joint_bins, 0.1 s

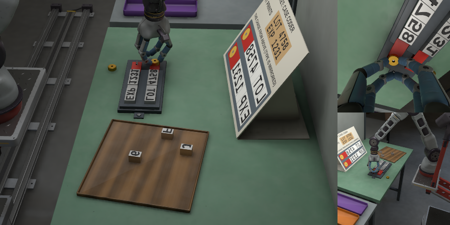R joints -26 29 114 13 38 166, 730 251 43, -7 12 -99, -87 -49 0, 18, tips 18 -17 146, 18 17 147, -18 6 142, -18 -5 142. Torso joints 355. Camera 857 -1201 927, -4 80 -60, 100 5 -1

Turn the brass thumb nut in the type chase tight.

128 128 128 128 128 126 8 128 122 131 129 138 133 128 132 130 128 124 130 128
